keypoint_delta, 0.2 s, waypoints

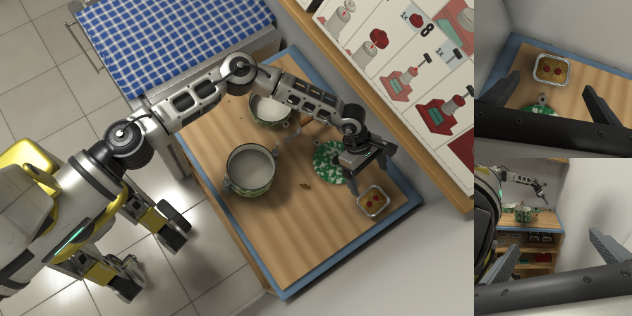R -475 742 -171, 91 14 39, 42 -37 -83, 110. L 354 939 257, 41 77 -49, -77 0 -64, 100. Base. Camera 1055, 0 95 32, 100 0 0

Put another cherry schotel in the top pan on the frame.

R500500500 L522539475 B500500500
